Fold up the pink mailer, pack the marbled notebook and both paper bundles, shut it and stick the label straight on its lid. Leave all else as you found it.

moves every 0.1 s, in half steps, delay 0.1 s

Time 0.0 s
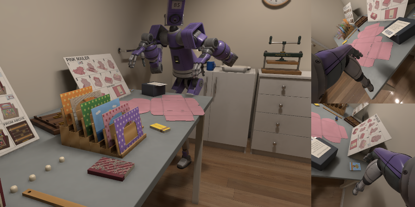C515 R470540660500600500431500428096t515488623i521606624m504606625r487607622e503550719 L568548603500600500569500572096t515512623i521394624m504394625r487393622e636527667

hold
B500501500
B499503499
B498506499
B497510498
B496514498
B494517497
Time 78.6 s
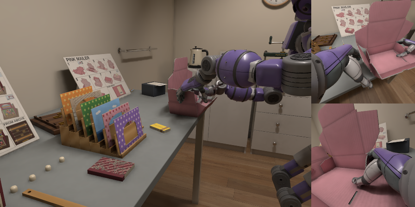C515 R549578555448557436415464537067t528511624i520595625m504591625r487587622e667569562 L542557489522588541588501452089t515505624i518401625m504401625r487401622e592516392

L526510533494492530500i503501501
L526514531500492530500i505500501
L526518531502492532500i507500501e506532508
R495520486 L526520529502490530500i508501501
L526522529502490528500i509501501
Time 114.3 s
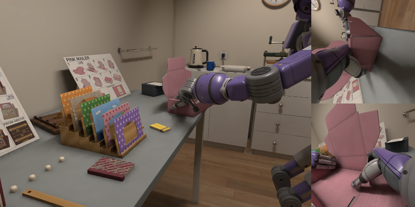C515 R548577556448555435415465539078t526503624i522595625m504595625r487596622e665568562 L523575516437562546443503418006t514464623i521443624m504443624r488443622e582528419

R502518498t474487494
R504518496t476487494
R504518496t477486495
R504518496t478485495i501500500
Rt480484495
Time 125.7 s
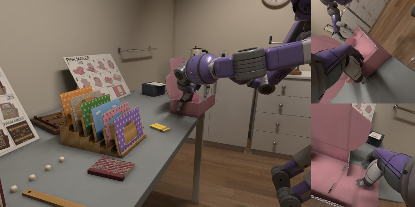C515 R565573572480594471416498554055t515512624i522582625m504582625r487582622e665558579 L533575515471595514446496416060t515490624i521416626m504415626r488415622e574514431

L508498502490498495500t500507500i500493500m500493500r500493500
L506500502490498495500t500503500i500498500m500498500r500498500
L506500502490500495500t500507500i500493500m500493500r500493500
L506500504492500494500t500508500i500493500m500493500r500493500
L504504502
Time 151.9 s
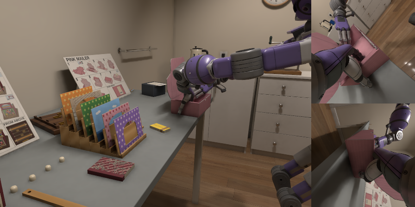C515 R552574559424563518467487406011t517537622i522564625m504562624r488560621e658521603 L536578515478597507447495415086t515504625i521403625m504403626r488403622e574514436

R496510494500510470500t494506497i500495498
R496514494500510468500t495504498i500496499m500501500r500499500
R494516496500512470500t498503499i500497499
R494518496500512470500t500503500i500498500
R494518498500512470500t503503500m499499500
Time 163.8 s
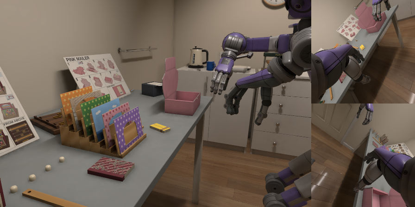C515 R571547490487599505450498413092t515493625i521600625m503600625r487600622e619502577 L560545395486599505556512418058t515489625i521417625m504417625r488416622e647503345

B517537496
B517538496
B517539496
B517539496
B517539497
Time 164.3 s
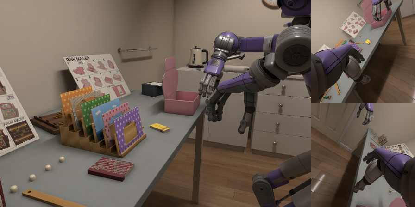C515 R556547475487599505449498414092t515493625i521600625m503600625r487600622e606502561 L544545381487599505555512417058t515489625i521417625m504417625r488416622e630503329

L500500500 B517539497
B517538496
B517538496
B516536497
B515534497
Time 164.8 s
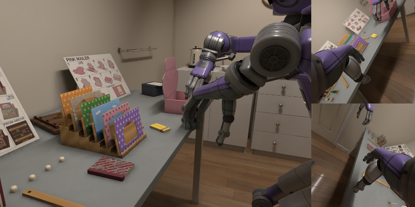C515 R541547460487599505448498415092t515493625i521600625m503600625r487600622e591502546 L527545366487599505554512417058t515489625i521417625m504417625r488416622e612503313

B515533497
B514531497
B512529497
B511526497
B510523498
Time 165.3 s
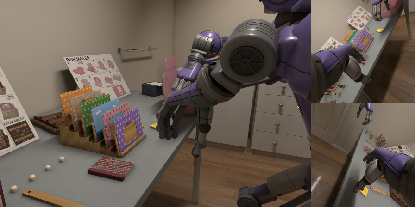C515 R527548448487599505447498415092t515493625i521600625m503600625r487600622e579502533 L513545354487599505553512416058t515489625i521417625m504417625r488416622e597503300

B509520498
B508517499
B507514499
B505511499
B503507499
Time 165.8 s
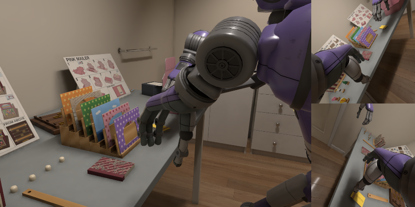C515 R519547441487599505446498416092t515493625i521600625m503600625r487600622e571502525 L504545347487599505552512416058t515489625i521417625m504417625r488416622e588503293

B501504500
hold
hold
hold
hold
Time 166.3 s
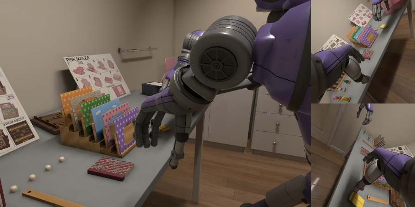C515 R518547439487599505446498416092t515493625i521600625m503600625r487600622e570502524 L503545345487599505552512416058t515489625i521417625m504417625r488416622e586503291

R482504459500496500500
R465506418500492500500
R456508398502492500500
R456508402502492500500e419500421
R458508406500492500500e429498418
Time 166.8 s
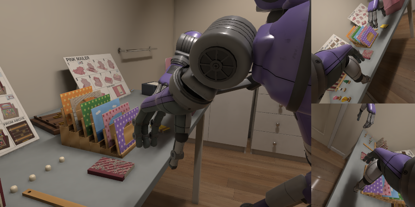C515 R511549423488599506450499413092t515493625i521600625m503600625r487601622e557503513 L502545345487599505552512416058t515489625i521417625m504417625r488416622e586503291

R456506404500492502500
R451510409500492502500
R443514411500490502500
R433520422500490500500
R426524432500492500500
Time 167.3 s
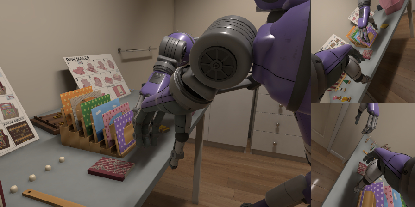C515 R497552398488599506458500409092t515493625i521600625m503600625r487601622e540504490 L503545345487599505552512416058t515489625i521417625m504417625r488416622e586503291

R420532443500492502500
R419544453500492502500e483522415
R430558476500492502500e494528438
R446566499500494502500
R464562508498496502500
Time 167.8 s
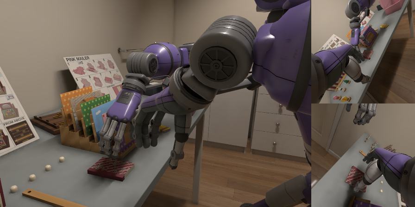C515 R478564387488599505465501406092t515493625i521600625m503600625r487601622e534510468 L503545345487599505552512416058t515489625i521417625m504417625r488416622e586503291

R480548507
R488538505500500502500
R492530504
R496518502
hold
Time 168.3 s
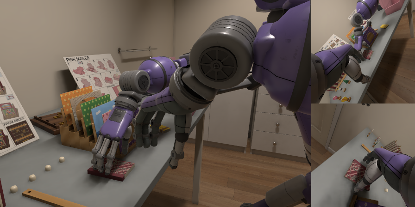C515 R473575388487599505466500406092t515493625i521600625m503600625r487601622e535518463 L503545345487599505552512416058t515489625i521417625m504417625r488416622e586503291

hold
hold
R498506496
R494510494
R496514494
R498516498
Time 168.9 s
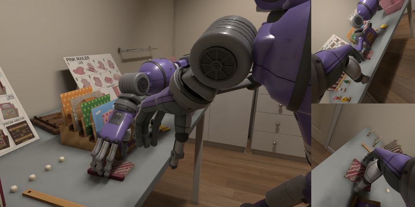C515 R472576387487599505466500406092t515493625i521600625m503600625r487601622e535519461 L503545345487599505552512416058t515489625i521417625m504417625r488416622e586503291

R500518500
R500516500
hold
hold
R500502500t500502500i500496501m501496501r500498500
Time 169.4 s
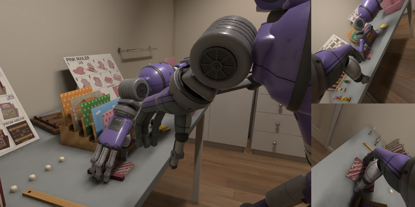C515 R472580387487599505466500406092t515493625i521600625m503600625r487601622e536521460 L503545345487599505552512416058t515489625i521417625m504417625r488416622e586503291

Rt500508500i500490501m501491501r500492500
Rt500511500i500487500m500488500r500488500
Rt500510500i500488500m500490500r500489500
Rt500503500i500495500m500495500r500495500
Rt500499500i500499500m500500499r500496500
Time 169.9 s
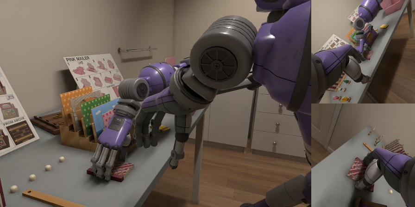C515 R472579387487599504466499406073t515503625i521591625m504590626r487589622e536521460 L503545345487599505552512416058t515489625i521417625m504417625r488416622e586503291

Rt500506500i500496500m500499499
Rt500512500i500493500m500497499
Rt500516500i500490501m500496500
Rt500514500m500495500
Rt500515500i500490500m500494500
hold
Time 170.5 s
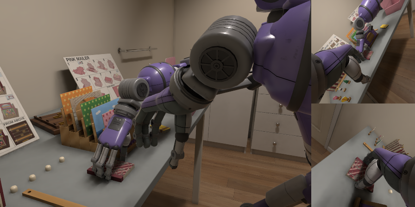C515 R472579387487599504466499406070t516504625i521589625m504589625r487587622e536521460 L503545345487599505552512416058t515489625i521417625m504417625r488416622e586503291

hold
R500484502
R500462502
R500440500e491462511
R500428500e491454513
R500414500e491450511
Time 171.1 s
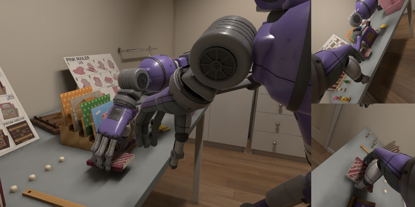C515 R472570387487599505466500406070t516504625i521589625m504589625r487586622e535517462 L503545345487599505552512416058t515489625i521417625m504417625r488416622e586503291

R500414500
R500440500
R500480500
hold
hold
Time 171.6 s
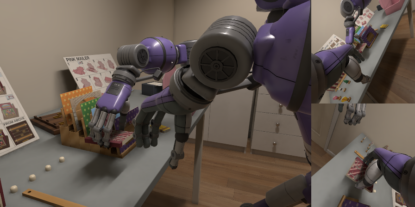C515 R472556387487599505466500406070t516504625i521589625m504589625r487586622e534508463 L503545345487599505552512416058t515489625i521417625m504417625r488416622e586502291

R544496497t499515500r501498500
R590492501
R605492520e513486581
R593494543e517486581
R578496567e528492593
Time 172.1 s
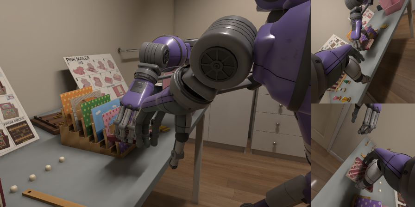C515 R489555389486599505466500406070t515504625i521589625m504589625r488586622e535506474 L503545345487599506552512416058t515489625i521417625m504417625r488416622e586502291

R563498586e536496596
R554500597e546498599
R550502599e554500595
R548500597e559500589
R548500597e567498586
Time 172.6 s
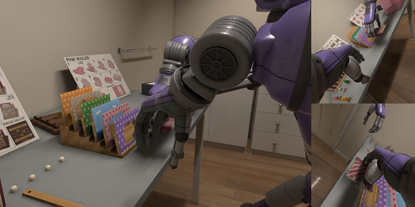C515 R506554413486599504466499406070t515504625i521589625m504589625r488586622e546505500 L503545345487599506552512416058t515489625i521417625m504417625r488416622e587503291

R546500597t501515500r499498500e575494584
R544500600
R540500604
R532500606
R526500607
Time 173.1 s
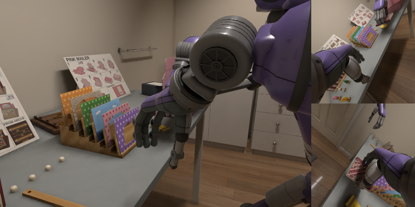C515 R518554439486599504466500406070t515504625i521589625m504589625r487585622e567505522 L503545345487599506552512416058t515489625i521417625m504417625r488416622e587503291

R522500607
R522502609e592490537
R520500609
R520500607
R520500605
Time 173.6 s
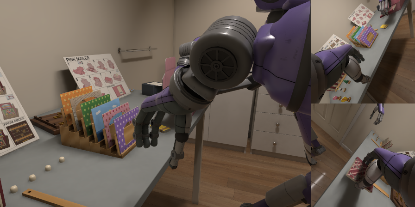C515 R524554468486599504466500406070t515504625i521589625m504589625r487585622e593504533 L503545345487599506552512416058t515489625i521417625m504417625r488416622e586503291

R522502607
R526502605
R530504606
R532506602e552490499
R532508600e544490497
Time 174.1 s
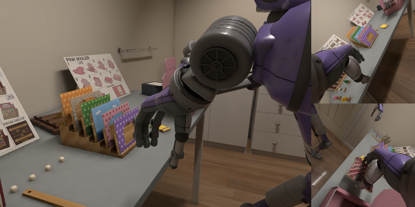C515 R531555497487599504466500406070t515504625i521589625m504589625r487585622e613503535 L503545345487599506552512416058t515489625i521417625m504417625r488416622e586503291

R532508602e538492498
R534508602
R534506602
R534508602
R532508594
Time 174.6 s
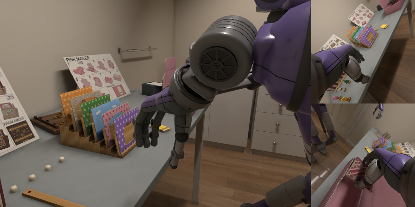C515 R541557524487599504466499406070t515504625i521589625m504589625r487585622e623501534 L503545345487599505552512416058t515489625i521417625m504417625r488416622e586503291

R520504559
hold
R500500500
hold
R498504500
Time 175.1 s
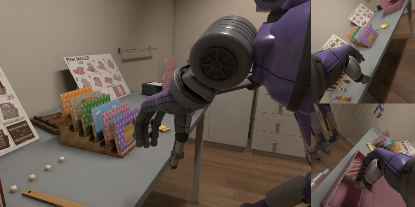C515 R544558534487599505466500406070t515503625i521589625m504589625r487585622e624502534 L503545345487599505552512416058t515489625i521417625m504417625r488416622e586503291

R486526503
R476552507
R480564505
R492562502
R500552500
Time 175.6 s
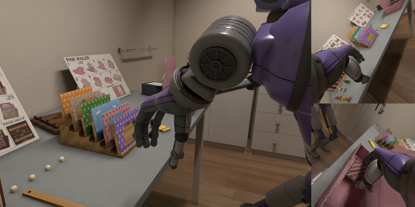C515 R540569536487599505466500406070t515504625i521589625m504589625r487585622e619505535 L503545345487599505552512416058t515489625i521417625m504417625r488416622e586503291

R500542500
R500534498e490502501
R500528500t500512500i499493500m500495499r501499500
R500516500t500504500i500498500m500498500r500499500
Rt500499500i500501500m500501500r500501500
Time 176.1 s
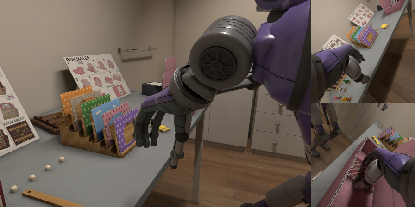C515 R540579536487599505466500406071t515503625i521589625m504589625r487585621e617507535 L503545345487599505552512416058t515489625i521417625m504417625r488416622e586502291

Rt500499500i500502500m500502500r500502500
Rt500499500i500502500m500503500r500503500
Rt500498500i500503500m500503500r500503500
Rt500495500i500508500m500506500r500507500
Ri500510500r500511500
Rt500498500r500508500
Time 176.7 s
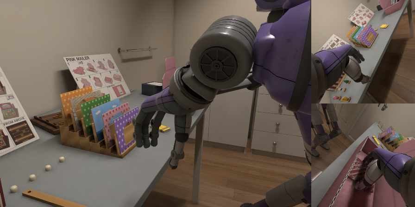C515 R541579536487599505466500406079t515499624i521592625m504593625r487589621e617507535 L503545345487599505552512416058t515489625i521417625m504417625r488416622e586502291

R500502500i501505500
Ri501502500
Ri501500500
Ri500499500r501500500
Ri500498500
Ri500497500
R500496500
R500470500i500497501
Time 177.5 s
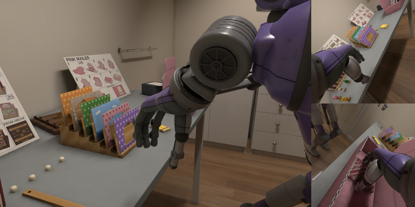C515 R541579535487599505466500406087t515496624i521600625m504596625r488597621e616507535 L503545345487599505552512416058t515489625i521417625m504417625r488416622e586503291

R502438500
R504416496
R501408486500502500500t500502500i500498500m500499500r500498500
R487424457498506498500t500505501
R472450426498512498500t500502500m500498500r500498500
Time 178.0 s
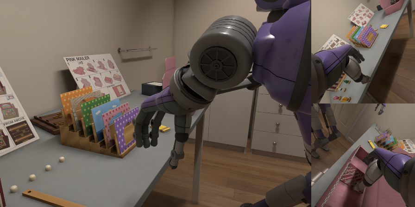C515 R541563534487599505465500406084t515497624i521596626m504596625r488597621e621503535 L503545345487599505552512416058t515489625i521417625m504417625r488416622e586503291

R460474408500516498500t500502500m500499500r500498500
R458490402500516500500t500505500i500498500m500498500r500496500
R456498400498516500500t500503500i500496500m500496500e474496504
R456500400498516500500t500503500i500498500m500498500r500496500e460500502
R454500399498516500500t500501500m500498500e454502503
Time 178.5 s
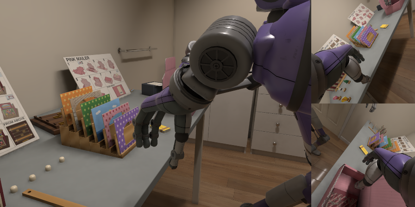C515 R531556511489599507453501412075t515503625i521593626m504593625r488592621e618502535 L503545345487599505552512416058t515489625i521417625m504417625r488416622e586503291

R454504401498518500500t500503500i500496500m500495500r500497500
R450506401498518500500
R448510403498516500500t500504500i500496500m500495500r500497500
R446514405498516498500t499500500i500501500m500499500
R446518407498518500500t500504500i500498500m500499500r500496500
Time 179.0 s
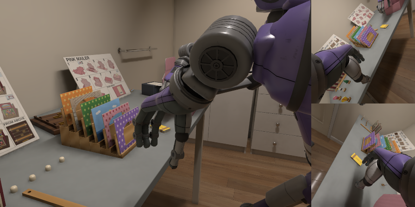C515 R518557484491599508440500420066t515506625i521588626m504587625r488588621e601503535 L503545345487599505552512416058t515489625i521417625m504417625r488416622e586503291

R451534415498518500500t500501500m500498500r500498500e416516475
R458550426498518500500t500503500i500496500m500497500r500498500
R471560454500512500500t500499500i500501500m500499500
R487560481500506500500t500504500i500498500m500499500
R498550494t500501500m500499500
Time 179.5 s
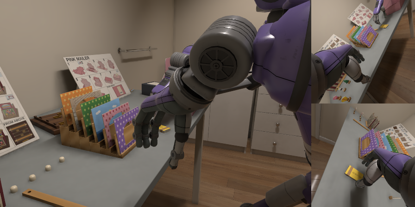C515 R506567464493599508429500430061t515509625i521586626m504584625r488585621e580509528 L503545345487599505552512416058t515489625i521417625m504417625r488416622e586503291

R500536500t500502500i500498500
R500520502t500508500i500496500m500496500
Rt500501500i500499500m500499500
Rt500498500i500499500
hold
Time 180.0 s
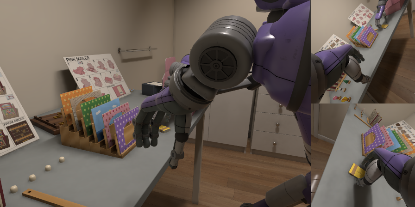C515 R506575463493599507428500430053t515515625i521583626m504582625r488584621e579514527 L503545345487599505552512416058t515489625i521417625m504417625r488416622e586503291

Rm500501500
hold
R498502498500496500500
R494506496500488500500
R494512496500486500500
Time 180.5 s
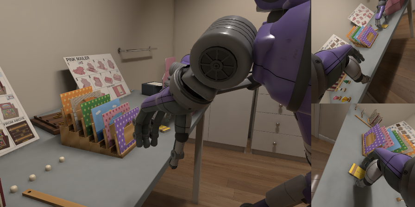C515 R506575463493599507430500429057t515511625i521583626m504583625r488584621e579514527 L503545345487599505552512416058t515489625i521417625m504417625r488416622e586503291

R496516498
R500518498
R500518500
R500514500
R500506500
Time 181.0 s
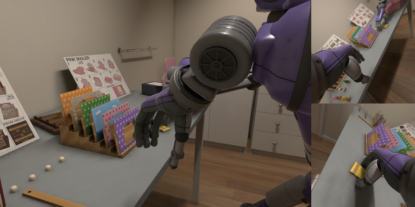C515 R505579462492599507434500425057t515511625i521582625m504583625r488584621e578515526 L503545345487599505552512416058t515489625i521417625m504417625r488416622e586503291

Ri500501500
Rt500502500i500497500m500497500r500497500
Rt500508500i500492500m500492500r500492500
Rt500511500i500488500m500488500r500488500
Rt500511500i500488500m500488500r500488500
Rt500509500i500494500m500495500r500495500
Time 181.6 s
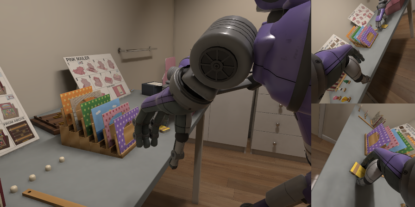C515 R505579462492599506434499425041t515518625i521575626m504573625r488574622e578515526 L503545345487599505552512416058t515489625i521417625m504417625r488416622e586503291

Rt500499500i500494500m500500499r500496500
Rt501505498i500497499m500498499r500496500
Rt501510498i500494499m500496499
Rt501515497i500492498m500495499
Ri500491498r500498500
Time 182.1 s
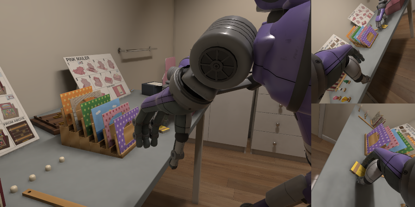C515 R504579462492599506434499425036t515521624i521573626m504571625r488568622e578516526 L503545345487599505552512416058t515489625i521417625m504417625r488416622e586503291

Rt500514497i500490498m500494499
hold
Rr500497499
R502502502
R502486502e498484502
R500464502
R500440502
R500428500
